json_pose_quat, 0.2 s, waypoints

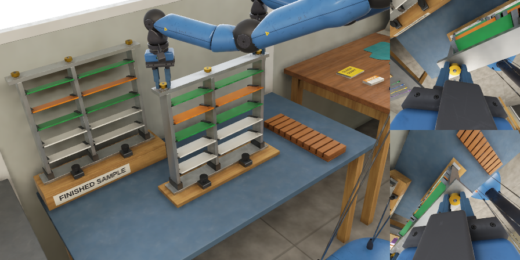R 648 66 489, 0 0 -100, -62 -78 0, 26. L 655 516 489, 0 0 -100, -60 -80 0, 27. Base. Camera -467 1139 1074, 71 -47 -52, -59 -81 -7
{"right": {"position": [0.648, 0.066, 0.489], "rotation": [0.000, -0.944, 0.329, -0.001], "gripper": 0.026}, "left": {"position": [0.655, 0.516, 0.489], "rotation": [0.001, -0.949, 0.316, 0.000], "gripper": 0.027}, "base": [0.000, 0.000, 0.000]}

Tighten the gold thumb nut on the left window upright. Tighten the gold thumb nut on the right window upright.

{"right": {"position": [0.649, 0.066, 0.488], "rotation": [0.000, -0.917, 0.398, -0.001], "gripper": 0.017}, "left": {"position": [0.656, 0.516, 0.489], "rotation": [0.001, -0.921, 0.390, 0.000], "gripper": 0.018}}
